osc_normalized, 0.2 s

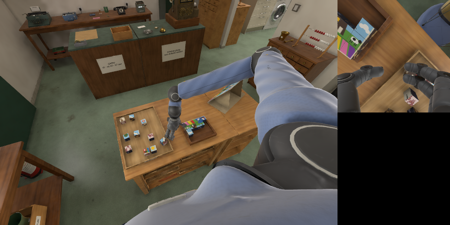R 573 -320 93, 1 0 -100, -54 84 -1, 45, tips 0 -34 159, 15 33 160, -15 33 160. Base. Head -28 50. Camera 124 -45 959, 56 -30 -77, -47 -88 0

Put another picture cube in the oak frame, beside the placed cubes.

[0.011, 0.284, -0.065, 0.001, 0.005, -0.259, 0.41, 0.000, 0.000, 0.000, 0.000, 0.000, 0.000, 0.000, 0.000, 0.000, 0.000, 0.000, 0.000, 0.000, 0.000]
